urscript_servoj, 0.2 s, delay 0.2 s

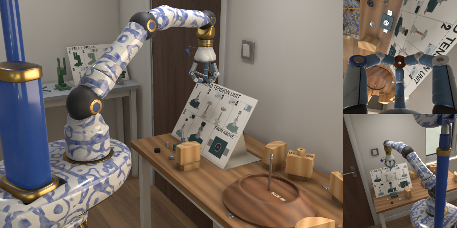R joints 2 45 -9 52 7 83 24, 644 -65 302, 0 0 -100, 83 -55 0, 22, tips 0 -20 133, 17 9 133, -16 9 133. Torso joints 585. Base. Camera -744 -931 719, 76 57 -32, 60 -80 0
servoj([0.0381, 0.7869, -0.1617, 0.9133, 0.1161, 1.4493, 0.4172])
rq_move(215)
set_thumb([0.000, -0.020, 0.133])
set_index([0.017, 0.009, 0.133])
set_middle([-0.016, 0.009, 0.133])
set_torso([0.585])
set_base([0.000, 0.000, 0.0000])

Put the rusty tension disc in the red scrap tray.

servoj([0.0376, 0.7867, -0.1619, 0.9126, 0.1156, 1.4507, 0.4177])
rq_move(242)
set_thumb([0.000, -0.017, 0.131])
set_index([0.012, 0.007, 0.129])
set_middle([-0.012, 0.007, 0.130])
set_base([0.055, 0.015, -0.0002])
